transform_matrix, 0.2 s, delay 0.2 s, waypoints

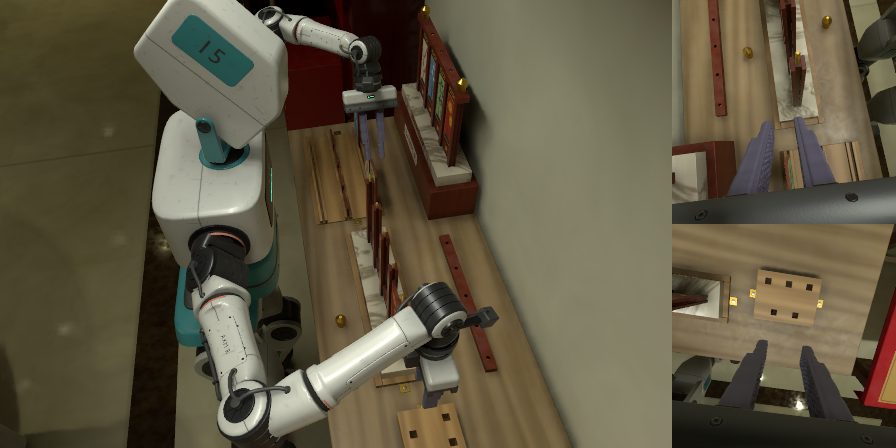R 402 -450 1096, 0 0 -100, 6 -100 0, 40. L 399 215 1044, 3 -44 -90, -100 -6 0, 25. Base. Camera 261 -856 2029, 1 65 -76, 99 -9 -6
right matrix: 0.998 0.061 0.000 0.402 0.061 -0.998 0.005 -0.450 0.000 -0.005 -1.000 1.096; gripper: 0.040
left matrix: 0.049 -0.998 0.029 0.399 -0.896 -0.056 -0.440 0.215 0.441 -0.004 -0.897 1.044; gripper: 0.025
base: 0.000 0.000 0.000

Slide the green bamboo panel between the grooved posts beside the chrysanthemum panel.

right matrix: 0.998 0.063 0.001 0.402 0.063 -0.998 -0.001 -0.449 0.000 0.001 -1.000 1.096
left matrix: 0.051 -0.998 0.029 0.406 -0.897 -0.058 -0.439 0.272 0.440 -0.003 -0.898 0.972
